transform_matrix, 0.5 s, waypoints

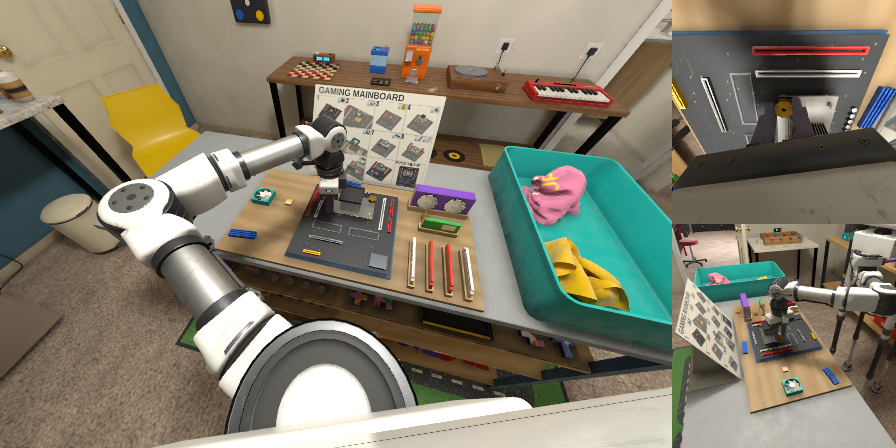R 714 -44 886, -1 0 -100, 99 -13 -1, 23. Base. Camera 246 -9 1370, 63 -7 -77, -11 -99 0
matrix: 0.134 0.991 -0.006 0.714 0.991 -0.134 0.001 -0.044 0.000 -0.006 -1.000 0.886; gripper: 0.023
base: 0.000 0.000 0.000

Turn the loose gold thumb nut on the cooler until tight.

matrix: 0.780 0.626 -0.005 0.715 0.626 -0.780 0.004 -0.044 -0.001 -0.006 -1.000 0.886; gripper: 0.038
